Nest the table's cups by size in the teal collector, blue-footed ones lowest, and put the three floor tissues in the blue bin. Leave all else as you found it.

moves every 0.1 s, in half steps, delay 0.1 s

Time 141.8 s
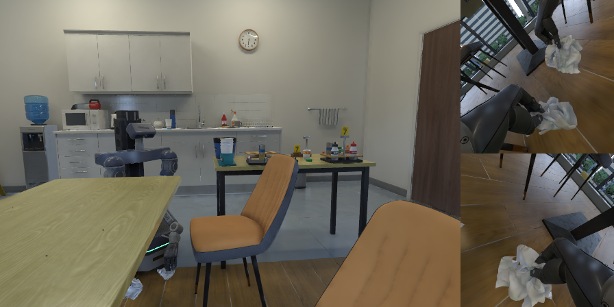C507 R364716574496599511560512421000t515540626i520552626m504550626r487547622l473549610e283645625 L407721616498599488508512599000t513457622i523449626m504447624r488453621l472451609e365649702

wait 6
R501494502 L500496503
R510478510495504497500 L500488513495500507500
R522458518489506493500 L500478526489498514500
R537434529485508491500 L501466540484496521500
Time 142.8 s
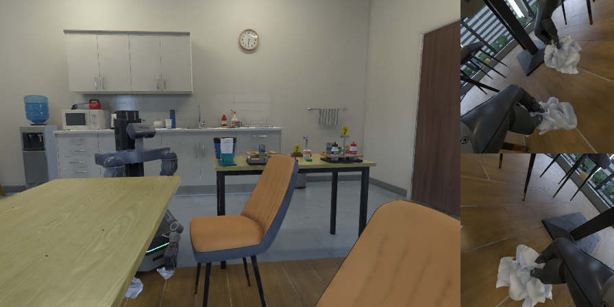C507 R366713575498600509559508420000t515540626i520552626m504550626r487547622l473549610e282647628 L407719618495599486507515599000t513457622i523449626m504447624r488453621l472451609e364651705

R545416536481512489500e508522532 L503458552480496526500
R546408538480512488500 L504452556478494530500
R546408538481512487500 L504448556478492530500e492514538
R545406536481510487500 L503446554481490531500e490510532
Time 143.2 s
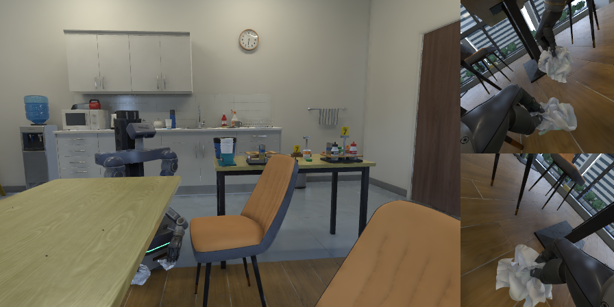C507 R375695582507600495552492415000t515540626i520552626m504550626r487547622l473549610e285652636 L406710628477593470498530595000t513457622i523449626m504447624r488453621l472451609e362655714

R543402534481508487500 L504444553482488532500e487506526
R538402531483508485500 L507442551485486533500e485502517
R535400528485508484500 L511440548488486533500e485498507
R531400526486508483500 L512436544490484532500
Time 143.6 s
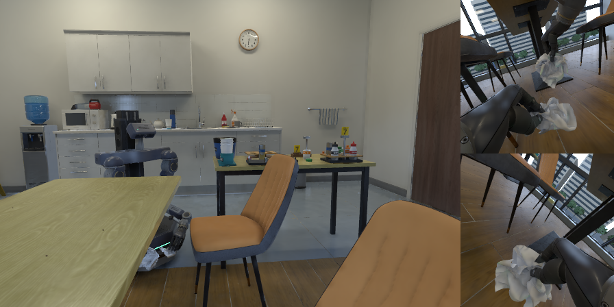C507 R385674588517597481545475414000t515540626i520552626m504550626r487547622l473549610e292656638 L407697639460580456481540590000t513457622i523449626m504447624r488453621l472451609e358655719

R529398523486506483500 L514432543491482533500
R525396518488504482500e538494467 L516428539494482533500
R521394516489504480500e535486454 L519426533496482534500
R517394515491504479500e538480449 L524424530498482532500
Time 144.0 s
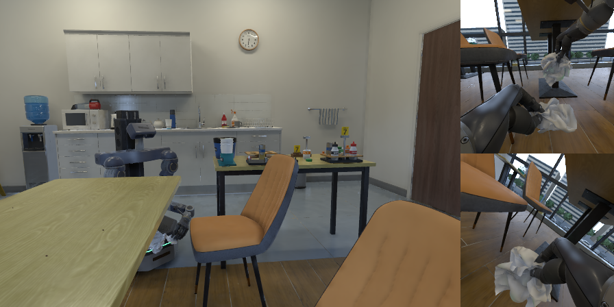C507 R391651593529591471536462415000t515540626i520552626m504550626r487547622l473549610e301655631 L410681648449566445459538583000t513457622i523449626m504447624r488453621l472451609e355652715

R516392513492502478500e540476447 L527420527498482532500
R512392508492500478500e540470444 L529418523499482534500
R509392505494500477500e540466444 L531414519499484534500
R505392503495500475500e541462446 L535410515499486534500
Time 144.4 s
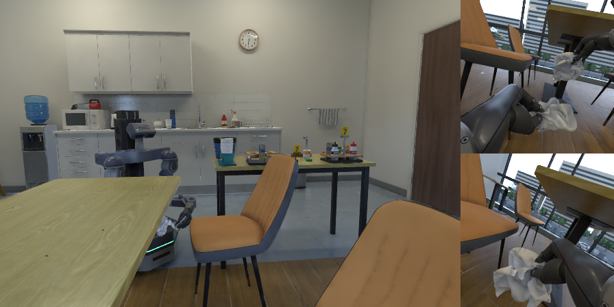C507 R395624595545583465527451417000t515540626i520552626m504550626r487547622l473549610e310649619 L417660653442550436438524575000t513457622i523449626m504447624r488453621l472451609e357650710

R501392502498500476500e540456447 L536406512498486535500
R499392498500500474500e539452450 L537406511492486535500
R499390498500500474500e542448453 L538404513490484532500e544500475
R499392498500500474500e544444456 L538402515488484530500e545510495
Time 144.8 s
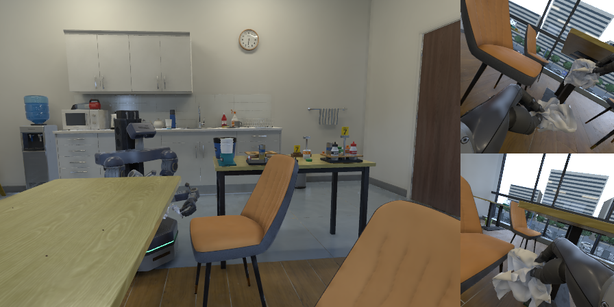C507 R396600594560572465517446417000t515540626i520552626m504550626r487547622l473549610e319638608 L425639655439532428426510567000t513456622i523449626m504447624r488453621l472451609e365650703

R500392500500502474500e543440460 L535400515487484526500e543508496
R499392498501502473500e544436465 L534400516485480520500e539504494
R499392498503502475500e545434469 L534400519485478517500t505478490e536492478
R499392498503502475500e545430474 L532400520487478513500e537474457
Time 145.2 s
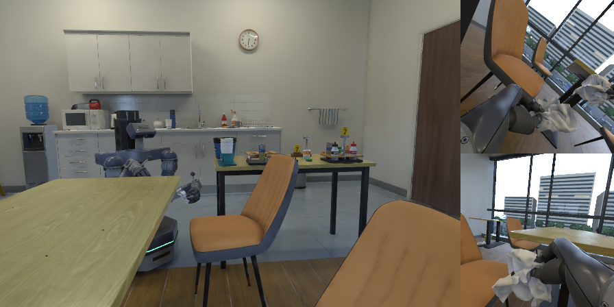C507 R396579594571562465506446416000t515540626i520552626m504550626r487547622l473549610e329624600 L432619658445517419418504557000t513456622i523449626m504447624r488453621l472451609e375650701

R500392500503502475500e543428480 L531398519488476510500e537462447
R499392498503504475500e541428484 L529398520491474508500e541460446
R499392498504504476500e541426490 L529398523492472506500t505478489e547452447
R500392500504504476500e539424494 L527398524493470503500i496518492e548446448
